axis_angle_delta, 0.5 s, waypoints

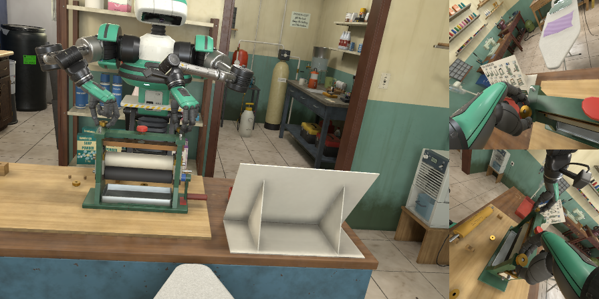R 547 -130 278, 1 -1 -100, 3 100 -1, 22, tips 16 29 124, 24 66 125, 6 65 125, -10 40 65, -21 39 59. L 546 120 280, 1 -1 -100, -76 -64 0, 21, tips 13 -27 124, 24 -63 125, 6 -64 124, -10 -40 64, -22 -40 58. Base. Camera 1789 88 630, -94 14 -31, 11 99 12

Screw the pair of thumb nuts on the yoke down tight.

right position: -0.1 0.1 0.1; rotation: 0.00 0.00 -1.00 51.9; gripper: 0.5; thumb: 0.0 1.6 -0.5; index: -0.1 -0.8 -0.2; middle: 0.0 -0.8 -0.3; ring: 0.0 0.0 -0.6; little: 0.1 0.0 -0.5
left position: 0.0 0.1 0.0; rotation: 0.01 0.00 -1.00 52.1; gripper: 0.5; thumb: 0.3 -1.7 -0.5; index: -0.1 0.7 -0.2; middle: -0.1 0.6 -0.2; ring: 0.0 0.0 -0.6; little: 0.1 -0.1 -0.4
base: 0.0 0.0 0.0
